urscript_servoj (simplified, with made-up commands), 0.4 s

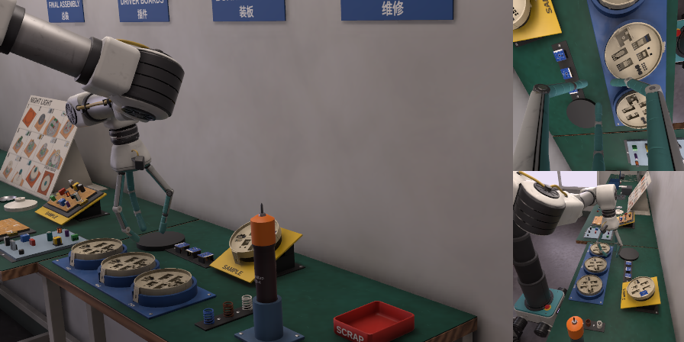R joints 64 18 -99 103 53 -81 -48, 493 51 854, 14 -2 -99, -75 65 -12, 54, tips 0 -31 200, 30 17 200, -30 17 200. Torso joints 491. Camera -186 -1420 1344, 54 81 -23, 83 -56 -6
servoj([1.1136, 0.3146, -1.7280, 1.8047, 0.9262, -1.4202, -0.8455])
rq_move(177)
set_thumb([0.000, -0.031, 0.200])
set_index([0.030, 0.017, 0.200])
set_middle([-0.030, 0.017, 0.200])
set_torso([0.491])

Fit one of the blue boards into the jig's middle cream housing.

servoj([1.1098, 0.2921, -1.6784, 1.6292, 0.9598, -1.5027, -0.5709])
rq_move(204)
set_thumb([0.000, -0.022, 0.199])
set_index([0.019, 0.011, 0.198])
set_middle([-0.019, 0.011, 0.198])
set_torso([0.490])
